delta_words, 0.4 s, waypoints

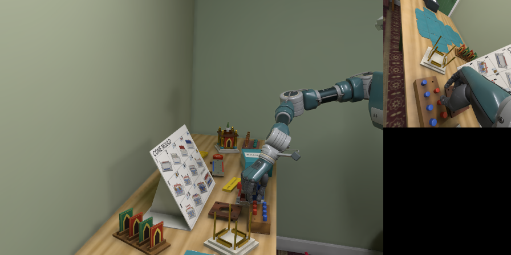R 236 522 1120, -1 100 0, -83 0 -56, 11, tips 15 28 124, 15 65 126, 6 44 70, -10 40 65, -21 39 59. Base. Camera 617, 1 24 97, 100 -3 0

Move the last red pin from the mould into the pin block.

R left 3 up 12 away 144 ccw 3 close 1t500500500i500499500m500500503r500500500l501500501 B500500500
